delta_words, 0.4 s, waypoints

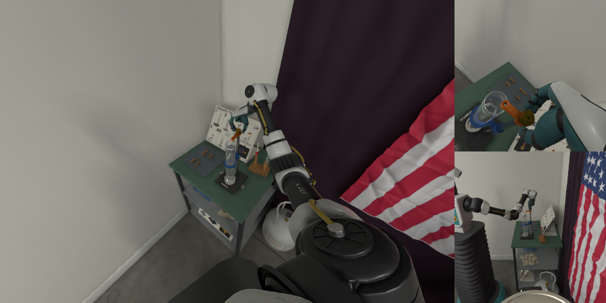R 57 432 641, 1 100 0, -88 1 48, 31, tips 15 24 124, 23 69 125, 7 70 125, -10 41 65, -22 39 59. Base. Head -33 42. Camera 799, 0 67 74, 100 0 0

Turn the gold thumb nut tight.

R left 1 away 1 ccw 27 tipleft 1 close 1t500500500i500500500m500500500r500499501l500500499 B500500500
